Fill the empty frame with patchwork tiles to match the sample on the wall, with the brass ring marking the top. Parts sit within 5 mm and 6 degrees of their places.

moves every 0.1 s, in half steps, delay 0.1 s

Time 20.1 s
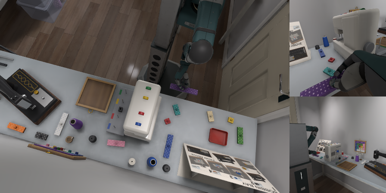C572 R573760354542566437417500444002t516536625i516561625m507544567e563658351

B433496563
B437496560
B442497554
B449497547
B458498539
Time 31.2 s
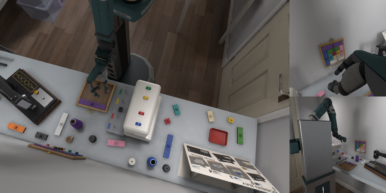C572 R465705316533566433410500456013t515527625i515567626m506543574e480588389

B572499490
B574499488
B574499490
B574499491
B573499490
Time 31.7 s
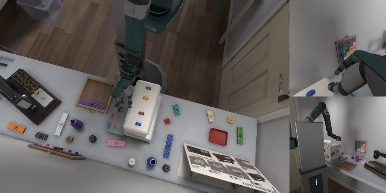C572 R494705298530566431409500459013t515527625i515567626m506543574e512588371

B572499491
B570499491
B567500492
B563500492
B558500492
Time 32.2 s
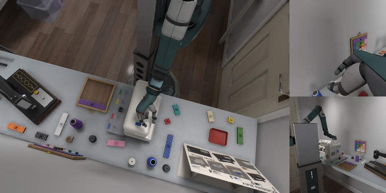C572 R521705280528566431408500462013t515527625i515567626m506543574e541588352

B553499491
B547500493
B541500495
B534500496
B527500495
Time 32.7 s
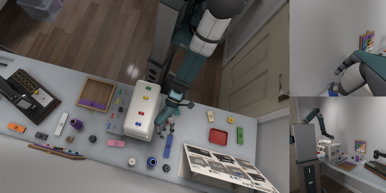C572 R538705268526566430407499464013t515527625i515567626m506543574e560588340

B519500497
B512500498
hold
hold
hold
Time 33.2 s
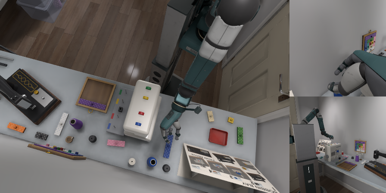C572 R541705266526566430406500465013t515527625i515567626m506543574e564588337

hold
hold
R502518500
R504538501
R506560501500498500500
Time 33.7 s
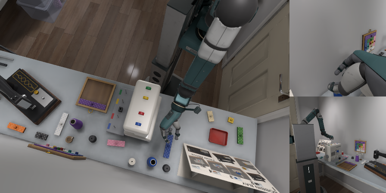C572 R542708266526566430406500465013t515527625i515567626m506543574e563591334

R508574498
R510588498500498500500
R510598500
R509602502500498500500
R507604503
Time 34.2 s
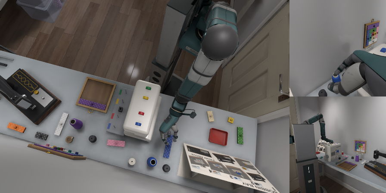C572 R544732265528566430407500463013t515527625i515567626m506543574e558612320

R507606503
R505604503
R503598503
R501592504500500500500
R500580502
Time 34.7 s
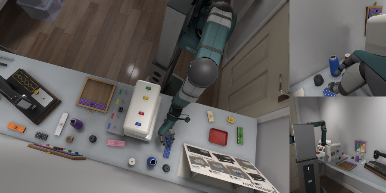C572 R545758266528566430407500462013t515527625i515567626m506543574e555638312

R498568502
R498556502
R498544502
R498526502
hold
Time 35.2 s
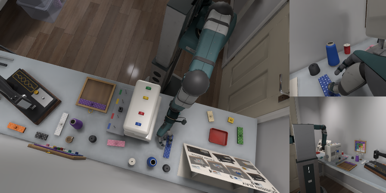C572 R545772266528566430407500462013t515527625i515567626m506543574e554652311

hold
hold
hold
R515504493500496500500
R526510488500494500500
R524522490500494500500
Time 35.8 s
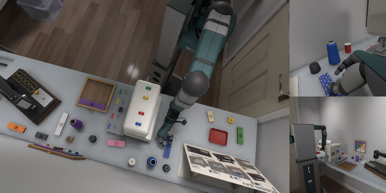C572 R548773265530566431408500460013t515527625i515567626m506543574e556653310

R513532495
R506530499
R502522500
R502512500
hold
